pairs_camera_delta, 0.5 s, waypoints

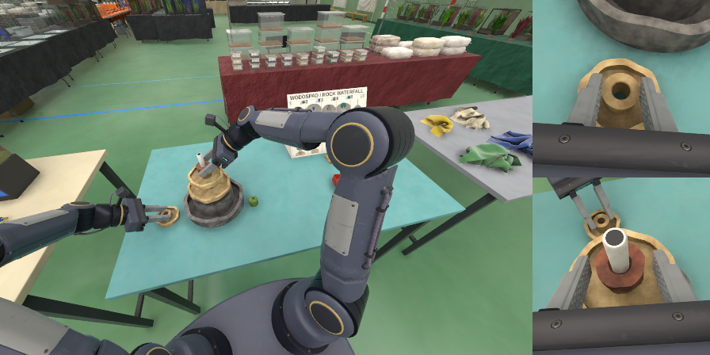R -204 -37 583, -76 52 40, -14 -72 68, 59. L -376 132 658, 62 10 78, 59 59 -55, 35. Base. Head -21 47. Camera 606, 0 -68 -73

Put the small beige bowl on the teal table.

R: position x=+0 y=+0 z=+0 grip=-26 | L: position x=+0 y=+1 z=+0 rotation rx=+0.0 ry=-0.2 rz=+0.1 grip=+11 | base forward=+0 left=+0 turn_left=+0.0
